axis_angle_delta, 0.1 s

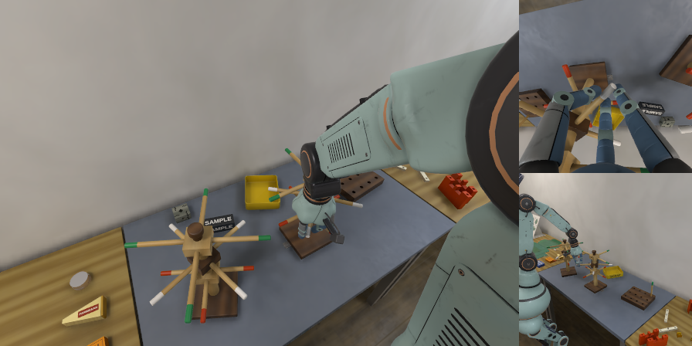R 307 -113 209, 10 -9 -99, 61 80 -1, 19, tips 0 -16 147, 15 13 156, -15 9 156. Base. Head -29 42. Camera 46 170 730, 65 -35 -67, -48 -88 0

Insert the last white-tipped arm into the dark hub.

position: 0.0 0.0 0.0; gripper: 2.0; thumb: 0.0 -0.5 -0.1; index: 0.0 0.0 0.0; middle: 0.0 -0.1 0.0
base: 0.0 0.0 0.0
head: 0.2 0.0
